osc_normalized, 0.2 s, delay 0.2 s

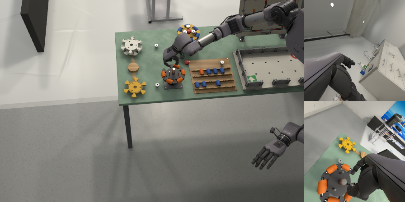R 413 -555 974, -26 14 -96, 72 -63 -28, 19, tips 15 23 124, 23 70 126, 5 43 74, -11 40 66, -27 38 60. L 484 216 1095, 72 25 -65, -69 13 -71, 96, tips 15 12 123, 26 -105 124, 5 -106 125, -16 -106 122, -40 -102 103. Base. Camera 1224 351 2556, -30 -41 -86, -82 57 1

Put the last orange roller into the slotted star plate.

[-0.311, 0.126, -0.102, -0.058, -0.103, 0.013, 0.60, 0.000, 0.000, 0.000, 0.000, 0.000, 0.000, 0.000, 0.000, 0.000, 0.000, 0.000, 0.000, 0.000, 0.000, 0.000, 0.000, 0.000, 0.000, 0.000, 0.000, 0.000, -1.00, 0.000, 0.000, 0.000, 0.000, 0.000, 0.000, 0.000, 0.000, 0.000, 0.000, 0.000, 0.000, 0.000, 0.000, 0.000, 0.000, 0.000, 0.000]
